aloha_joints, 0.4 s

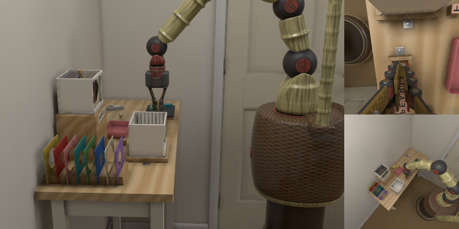R joints -2 15 31 93 0 42 -92, 586 15 91, -1 0 -100, 100 6 -1, 4. Torso joints 244. Camera 351 1686 594, 10 -95 -29, -99 -11 1
[-0.027, 0.266, 0.534, 1.622, -0.003, 0.724, -1.599, 0.03, 0.244]

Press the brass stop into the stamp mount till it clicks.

[-0.029, 0.210, 0.495, 1.629, -0.005, 0.811, -1.605, 0.36, 0.244]
